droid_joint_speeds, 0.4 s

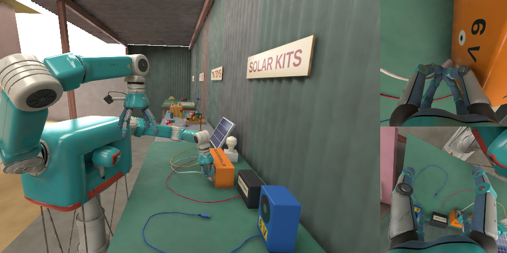R joints 131 49 -81 95 135 -98 -13, 332 -81 381, 0 0 -100, 0 100 0, 126, tips 0 -73 123, 72 0 123, 0 72 123, -72 0 123. L joints 55 55 -45 99 -114 97 113, 513 307 58, 19 7 -98, 39 91 14, 1, tips 0 5 119, 11 0 120, 0 -9 121, -5 0 117. Torso joints 534. Base. Camera 705 -660 545, -29 93 -22, 95 30 2

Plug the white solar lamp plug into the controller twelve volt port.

[0.00, 0.00, 0.00, 0.01, 0.00, 0.00, 0.00, 0.00, 0.000, 0.000, 0.000, 0.000, 0.000, 0.000, 0.000, 0.000, 0.000, 0.000, 0.000, 0.000, -0.03, 0.01, 0.00, 0.08, 0.00, 0.01, 0.06, 1.00, 0.000, 0.000, 0.000, 0.000, 0.000, 0.000, 0.000, 0.000, 0.000, 0.000, 0.000, 0.000, 0.000, 0.000, 0.000, 0.000]
